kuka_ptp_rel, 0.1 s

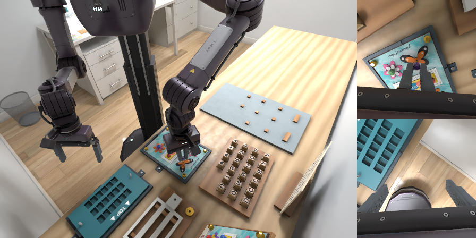R joints 13 -1 -16 95 -19 -99 35, 519 -104 110, 17 -6 -98, -1 -100 6, 110. L joints 78 41 -107 85 -64 -7 -25, 488 228 54, 0 0 -100, 36 -93 0, 13. Torso joints 840. Base. Camera 876 243 646, -69 -4 -72, 0 100 -5

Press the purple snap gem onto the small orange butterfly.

L: PTP_REL {A1 -0.34, A2 -0.22, A3 -0.09, A4 -0.48, A5 0.35, A6 -0.05, A7 -0.23}
L: GRIP(0.0)
